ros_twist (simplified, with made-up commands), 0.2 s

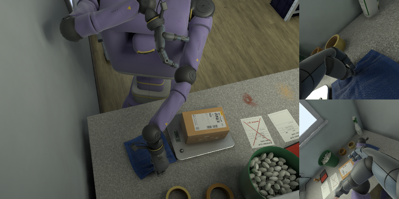R 380 185 395, 8 90 -42, 84 -29 -46, 83, tips 17 -11 104, 26 92 107, 7 92 107. L 697 153 20, -8 -5 -99, -81 -58 10, 0, tips 17 -32 107, 26 -45 107, 7 -45 107. Camera 951 200 1001, -51 -12 -85, -18 98 -4

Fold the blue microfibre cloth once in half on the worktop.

right_twist: {linear: {x: 0.002, y: 0.000, z: -0.001}, angular: {x: 0.00, y: 0.00, z: 0.00}}
right_gripper: {position: 0.082}
right_thumb: {thumb_x: 0.000, thumb_y: 0.000, thumb_z: 0.000}
right_index: {index_x: 0.000, index_y: 0.000, index_z: 0.000}
right_middle: {middle_x: 0.000, middle_y: 0.000, middle_z: 0.000}
left_twist: {linear: {x: -0.041, y: -0.029, z: 0.070}, angular: {x: 0.04, y: -0.05, z: 0.00}}
left_gripper: {position: 0.000}
left_thumb: {thumb_x: 0.000, thumb_y: 0.000, thumb_z: 0.000}
left_index: {index_x: 0.000, index_y: 0.000, index_z: 0.000}
left_middle: {middle_x: 0.000, middle_y: 0.000, middle_z: 0.000}
